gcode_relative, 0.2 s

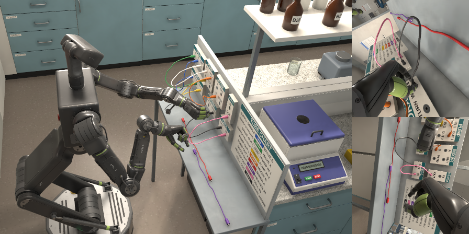R 457 -256 147, 50 -63 -60, 78 62 0, 12, tips 15 28 124, 15 66 126, 7 44 74, -10 40 66, -21 39 59. L 657 -19 114, 96 6 -27, -3 99 11, 0, tips 16 -35 124, 17 -56 124, 6 -44 70, -10 -42 61, -21 -40 56. Base. Camera 8 -1384 1373, 25 71 -66, 96 -27 7

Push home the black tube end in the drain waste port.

T1 G91 G1 X1.4 Y0.2 Z-0.6 A0.0 B0.2 C0.0 S11.4
T2 G91 G1 X-6.1 Y-0.2 Z1.3 A0.0 B0.0 C0.0 S12.4
T2 M100 (thumb) -1.1 4.0 0.4
T2 M100 (index) -1.3 -4.0 0.1
T2 M100 (middle) 0.0 -0.4 1.0
T2 M100 (little) -0.5 0.1 1.2
M100 (base) 0.3 0.0 0.0
